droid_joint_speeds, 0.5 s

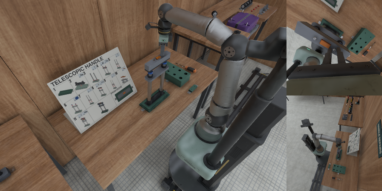R joints 23 4 20 88 -1 89 -41, 460 -32 1075, 0 0 -100, 61 -79 0, 16. Torso joints 344. Base. Camera -45 653 1633, 46 -49 -74, -72 -69 0

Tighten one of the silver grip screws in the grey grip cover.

[0.05, 0.00, 0.04, 0.00, 0.01, 0.00, -2.05, 0.86, 0.000, 0.000, 0.000, 0.000]
